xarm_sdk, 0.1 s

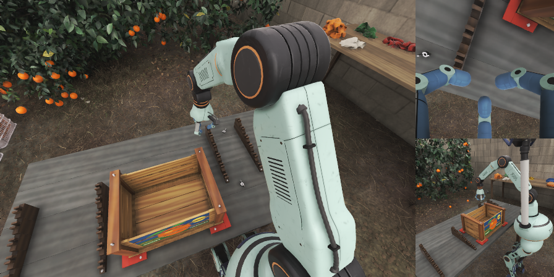R 522 52 160, 1 -1 -100, 14 99 0, 33, tips 0 -28 134, 20 12 132, -19 11 132. Base. Head -18 52. Camera 44 186 721, 59 -20 -79, -32 -95 0
arm.set_servo_cartesian([521.6, 52.3, 160.3, -179.7, 0.4, 172.0])
arm.set_gripper_position(196)
arm.move_thumb(0.0, -28.0, 134.1)
arm.move_index(19.6, 11.7, 131.8)
arm.move_middle(-19.4, 11.0, 132.1)
base.move(0.0, 0.0, 0.0)
head.move(-18.5, 51.9)

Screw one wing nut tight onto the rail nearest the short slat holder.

arm.set_servo_cartesian([528.6, -6.6, 148.9, -179.8, 0.4, 170.7])
arm.set_gripper_position(179)
arm.move_thumb(0.0, -24.3, 133.2)
arm.move_index(20.4, 12.1, 133.1)
arm.move_middle(-20.5, 12.2, 132.8)
base.move(-0.1, 0.2, 0.0)
head.move(-18.4, 51.9)
